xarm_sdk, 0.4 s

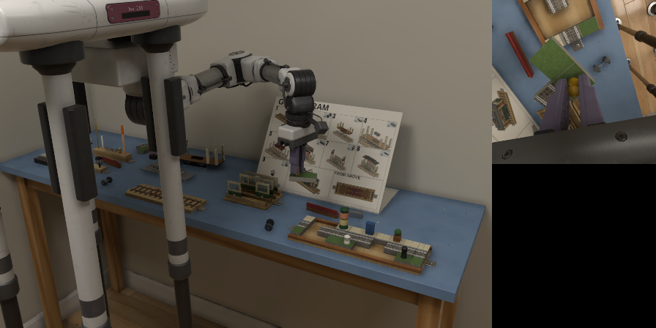R 395 -343 174, 0 2 -100, -98 20 0, 12. Base. Camera -696 -858 655, 79 49 -36, 52 -86 -2
arm.set_servo_cartesian([395.3, -343.3, 174.2, 179.8, 1.0, -101.4])
arm.set_gripper_position(95)
base.move(0.0, 0.0, 0.0)

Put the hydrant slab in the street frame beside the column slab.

arm.set_servo_cartesian([353.5, -398.2, 112.7, 179.5, 0.6, -116.4])
arm.set_gripper_position(0)
